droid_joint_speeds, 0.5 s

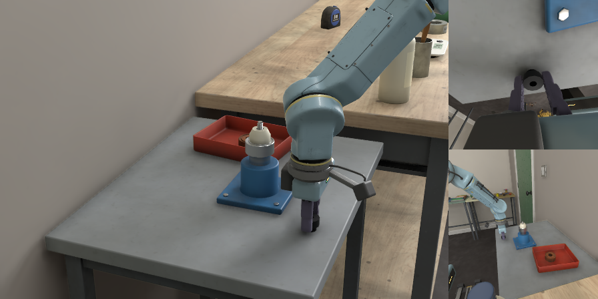R joints -31 37 5 100 -19 51 26, 492 298 20, 1 -1 -100, 0 -100 1, 29. Torso joints 457. Camera 262 1191 555, 35 -84 -41, -92 -38 -1

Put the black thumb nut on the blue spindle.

[0.03, -0.10, 0.01, -0.07, -0.04, 0.20, -0.11, 0.68, 0.000]
